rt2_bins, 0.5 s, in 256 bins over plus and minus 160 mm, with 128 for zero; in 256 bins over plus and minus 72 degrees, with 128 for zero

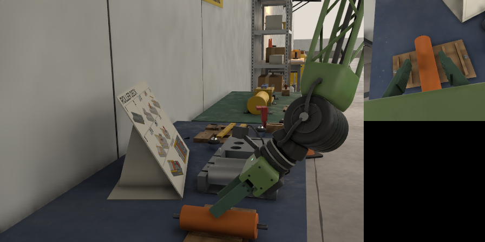R 956 73 71, 55 -47 -70, -65 -76 0, 66. Base. Camera 1278 673 384, -37 -90 -21, -92 39 -3

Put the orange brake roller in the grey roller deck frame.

0 132 124 99 128 128 128 94 128 128 128
